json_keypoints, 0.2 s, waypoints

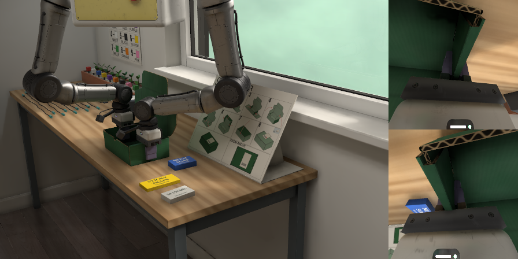R 118 21 805, 0 0 -100, 62 78 0, 9. L 263 200 815, 0 0 -100, 62 78 0, 9. Base. Camera -1323 -676 1421, 89 32 -31, 33 -94 -3
{"right": {"points": [118.3, 21.3, 925.2, 109.1, 10.0, 805.2, 127.3, 32.6, 805.2]}, "left": {"points": [262.7, 199.7, 935.0, 272.2, 211.1, 815.1, 254.2, 188.7, 815.0]}, "base": [0.0, 0.0, 0.000]}

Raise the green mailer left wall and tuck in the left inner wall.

{"right": {"points": [119.0, 21.7, 925.3, 112.8, 14.0, 805.3, 125.5, 29.9, 805.4]}, "left": {"points": [262.7, 199.2, 927.5, 271.9, 210.3, 807.6, 254.5, 188.5, 807.5]}}
